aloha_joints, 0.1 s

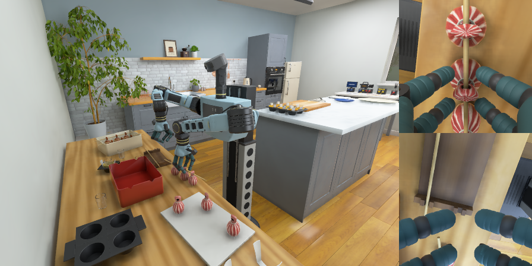R joints 115 44 -107 120 -74 81 60, 387 -121 127, 0 2 -100, -98 -22 0, 15, tips 19 -15 109, 19 15 109, -19 16 109, -19 -16 109. L joints 108 42 -111 122 -83 76 89, 381 121 65, 0 1 -100, 98 21 0, 19, tips 19 18 131, 19 -18 131, -19 -19 131, -19 18 131. Torso joints 631. Base. Camera 773 888 540, -51 -80 -32, -84 54 -2
[1.892, 0.738, -1.942, 2.135, -1.449, 1.325, 1.554, 0.17, 0.019, 0.018, 0.131, 0.019, -0.018, 0.131, -0.019, -0.019, 0.131, -0.019, 0.018, 0.131, 2.014, 0.761, -1.872, 2.102, -1.283, 1.410, 1.054, 0.13, 0.019, -0.015, 0.109, 0.019, 0.015, 0.109, -0.019, 0.016, 0.109, -0.019, -0.016, 0.109, 0.631, 0.000, 0.000, 0.000]

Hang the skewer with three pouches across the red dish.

[1.877, 0.737, -1.952, 2.137, -1.471, 1.310, 1.560, 0.10, 0.019, 0.013, 0.131, 0.019, -0.014, 0.131, -0.019, -0.015, 0.131, -0.019, 0.013, 0.131, 2.014, 0.761, -1.872, 2.102, -1.283, 1.409, 1.053, 0.13, 0.019, -0.016, 0.109, 0.019, 0.015, 0.109, -0.019, 0.016, 0.109, -0.019, -0.016, 0.109, 0.631, 0.000, 0.000, 0.000]
